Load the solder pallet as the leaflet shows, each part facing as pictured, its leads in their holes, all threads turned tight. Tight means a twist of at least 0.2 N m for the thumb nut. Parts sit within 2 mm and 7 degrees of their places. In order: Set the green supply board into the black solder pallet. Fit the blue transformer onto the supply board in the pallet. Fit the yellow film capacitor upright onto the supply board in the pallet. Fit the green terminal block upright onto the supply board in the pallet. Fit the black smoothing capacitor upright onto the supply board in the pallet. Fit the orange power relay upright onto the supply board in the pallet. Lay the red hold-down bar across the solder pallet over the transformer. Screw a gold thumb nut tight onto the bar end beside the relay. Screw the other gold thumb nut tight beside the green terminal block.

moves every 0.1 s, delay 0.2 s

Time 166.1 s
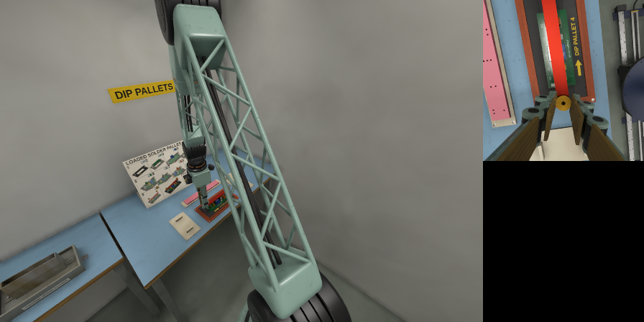C535 R446680409500600500547499412024e468487369

R500501501500542500500
R500501501500542500500
R500501501500542501500
R499501500501541500500
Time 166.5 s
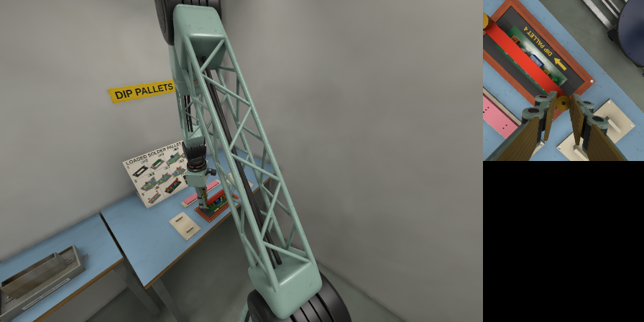C535 R446680409500600499486499401024e468487369

R500501500500541500500
R500501500500534500500
R500501500500518500500
R499501500500505500500
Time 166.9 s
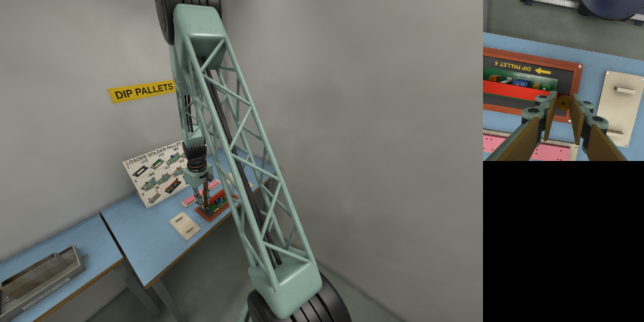C535 R446680409500600500432500427024e469487369

hold
hold
R500501500500499500510
R500501500500495500507
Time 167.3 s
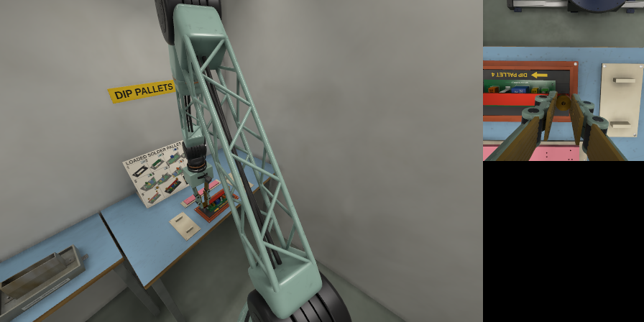C535 R446680409500600500425500434024e468487369

R500501500500481500500
R500500500500466500500
R500499500500460500500
R500500500500459500500
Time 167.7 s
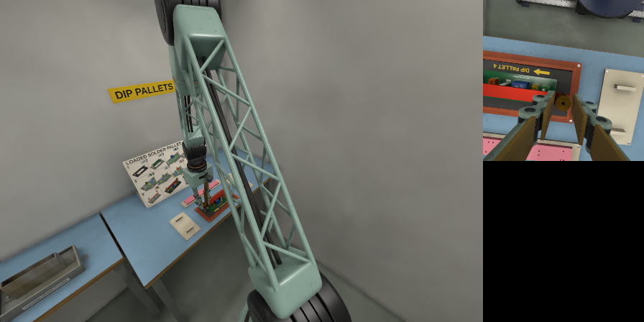C535 R446680409500600500439500421031e468487369

R500500500500459501500
R500500500500459501500
R500500500500459500500
R500500500500459500500
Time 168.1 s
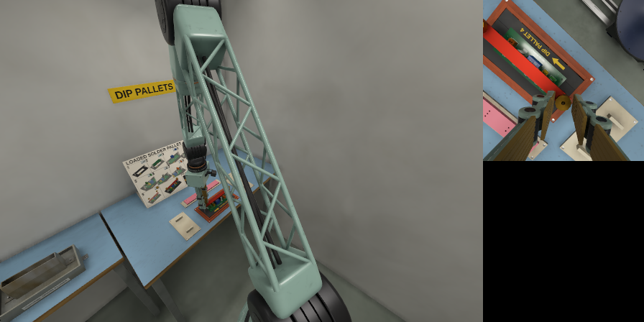C535 R446680409499600500496500400031e468487369

R500501500500460500500
R500500500500460500500
R500500500501460500500
R500500500501459500500
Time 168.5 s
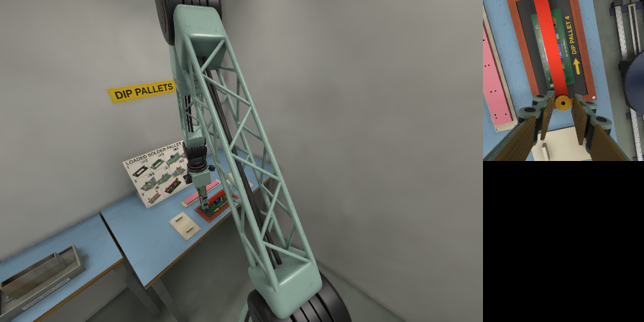C535 R446680409500600500554500416031e468487369

R500500500500459500500
R500500500500460500500
R500500500500460500500
R500500500500459500500
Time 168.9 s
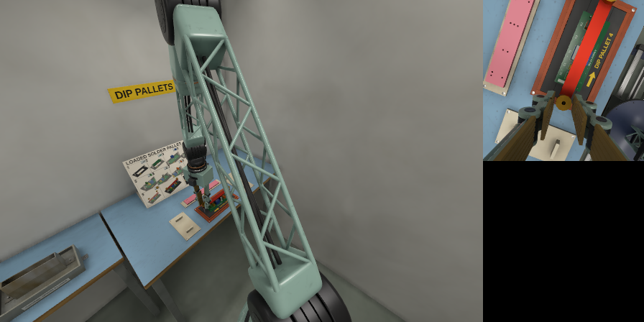C535 R446680409500600500592500462031e468487369

R500501500500459500500
R501500500500459500500
R500500500500460500500
R500500500500460500500
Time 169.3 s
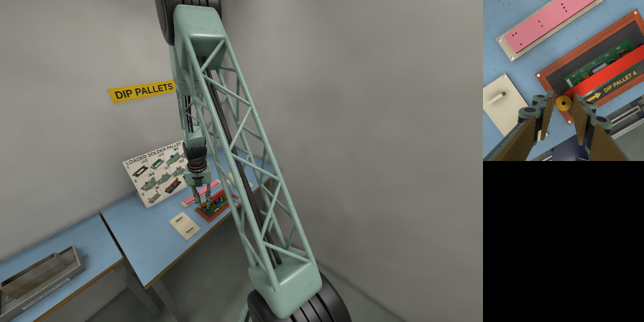C535 R446680409499600500598501522031e468487369

R500500500501459500500
R500500500501459500500
R500500500500460500500
R500501500500460500500
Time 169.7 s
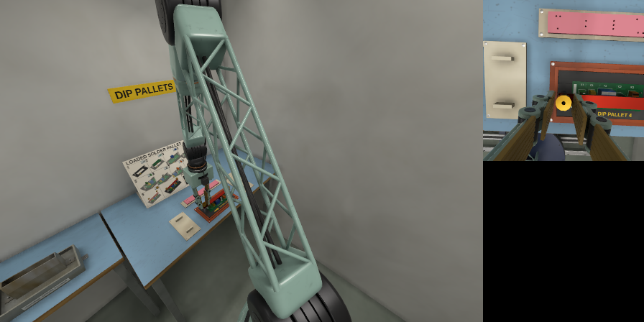C535 R446680409499600500567500574031e468487369

R500500500500460500500
R500500500500459500500
R500500500500459500500
R500500500501460500500
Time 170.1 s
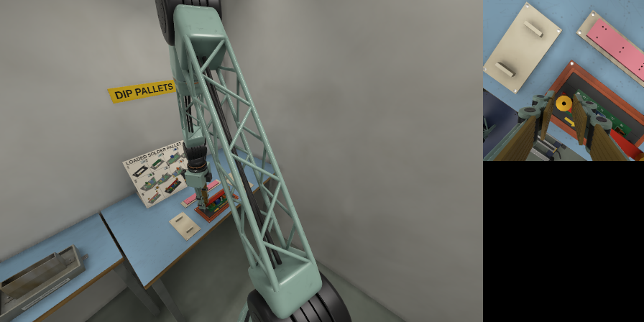C535 R446680409499600500513500599031e469487369

R500500500501460500500
R500500500500459500500
R500501500500459500500
R500501500500460500500
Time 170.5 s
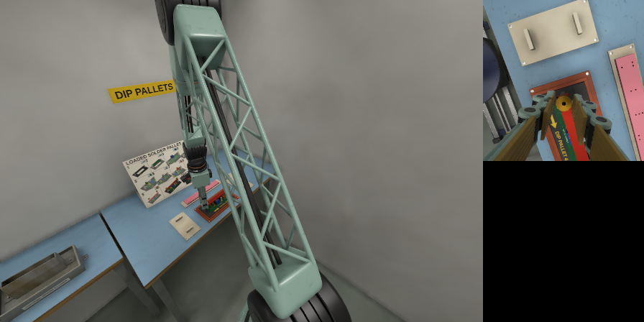C535 R446680409499600500454500589031e468487369

R500500500500460500500
R500500500500459500500
R500500500500459500500
R500500500500464500500
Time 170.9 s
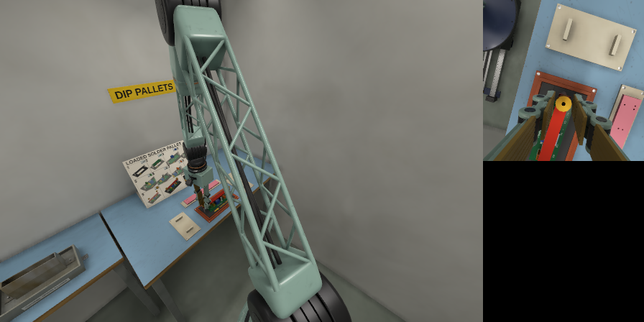C535 R446680409500600500411500546031e468487369

R500500500500480500500
hold
hold
R500500500500502500489
